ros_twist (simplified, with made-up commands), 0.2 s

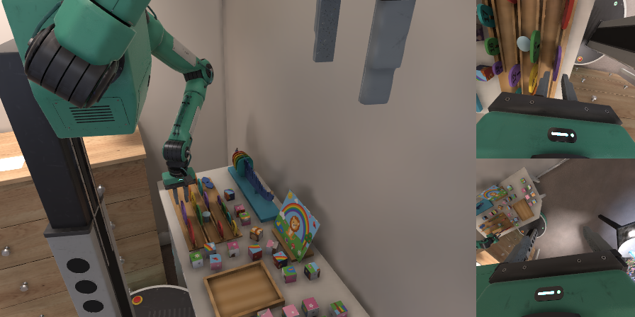R 420 -551 800, 0 0 -100, 0 -100 0, 110. L 178 179 106, -1 0 -100, -97 -26 1, 25. Base. Camera 292 -847 889, 8 85 -52, 99 -11 -2

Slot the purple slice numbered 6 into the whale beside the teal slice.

right_twist: {linear: {x: 0.000, y: 0.000, z: 0.000}, angular: {x: 0.00, y: 0.00, z: 0.00}}
right_gripper: {position: 0.110}
left_twist: {linear: {x: -0.002, y: 0.001, z: -0.035}, angular: {x: 0.00, y: 0.00, z: 0.00}}
left_gripper: {position: 0.025}
cmd_vel: {linear: {x: 0.000, y: 0.000}, angular: {z: 0.00}}
